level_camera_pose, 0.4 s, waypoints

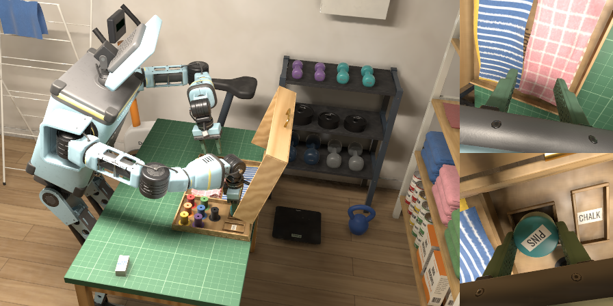R 82 1237 1391, 11 99 -1, -17 1 -99, 53. L -22 1125 1619, 25 97 -3, -95 25 16, 50. Base. Camera 1280, 3 57 82, 100 -4 0
R521809598511599499483501401053 L494781655525597497405525516050 B500500500

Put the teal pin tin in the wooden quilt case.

R521812598511599499483501401051
